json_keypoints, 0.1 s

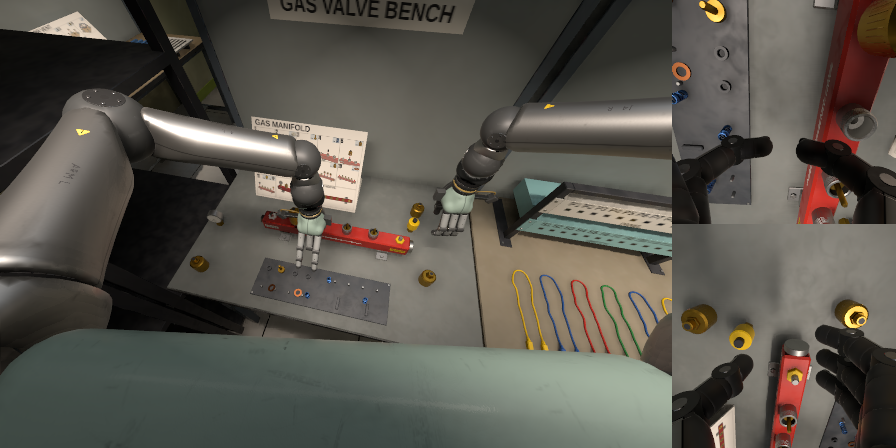R 517 -290 178, -1 1 -100, -100 -2 1, 55, tips 0 -37 144, 23 35 146, 0 36 147, -23 36 147. L 473 81 122, 1 -1 -100, 99 -17 1, 18, tips 0 19 129, 23 -102 129, 0 -17 131, -23 -101 130. Base. Head 2 57. Camera 126 2 747, 54 2 -84, 4 -100 0
{"right": {"points": [518.0, -291.5, 298.5, 554.8, -289.7, 178.2, 479.5, -291.0, 178.7], "thumb": [0.0, -36.7, 144.3], "index": [23.0, 35.3, 146.4], "middle": [0.0, 36.3, 146.8], "ring": [-23.0, 36.3, 146.7]}, "left": {"points": [472.3, 82.0, 241.5, 492.0, 77.6, 121.7, 454.7, 84.1, 121.3], "thumb": [0.0, 18.9, 128.5], "index": [23.0, -102.4, 129.4], "middle": [0.0, -16.7, 130.6], "ring": [-23.0, -101.1, 130.3]}, "base": [0.0, 0.0, 0.000], "head": [0.044, 0.995]}

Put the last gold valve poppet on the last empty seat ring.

{"right": {"points": [518.0, -292.1, 298.3, 554.8, -290.4, 178.0, 479.4, -291.6, 178.5], "thumb": [0.0, -37.6, 144.3], "index": [23.0, 35.3, 146.0], "middle": [0.0, 36.7, 146.9], "ring": [-23.0, 36.2, 146.7]}, "left": {"points": [444.5, 128.6, 227.8, 463.7, 124.5, 107.9, 426.3, 131.0, 107.7], "thumb": [0.0, 18.7, 128.6], "index": [23.0, -102.9, 129.2], "middle": [0.0, -16.8, 130.5], "ring": [-23.0, -102.3, 129.1]}}
